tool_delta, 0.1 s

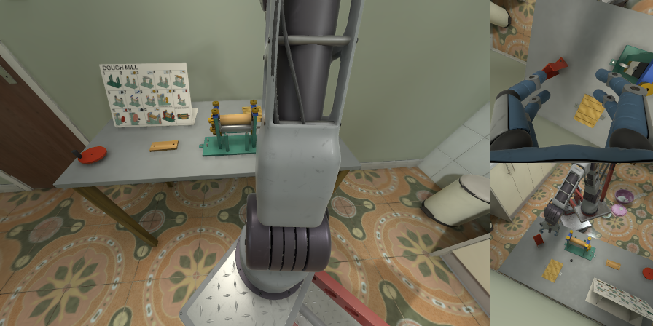R 156 238 643, 31 95 -8, -87 25 -42, 75, tips 18 -45 147, 18 45 147, -18 45 147, -18 -45 147. Base. Head -51 47. Camera 480, 0 73 68, 100 0 0

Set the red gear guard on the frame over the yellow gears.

R506449527492492459501t500500500i500500500m500500500r500500500 B500500500 E501500
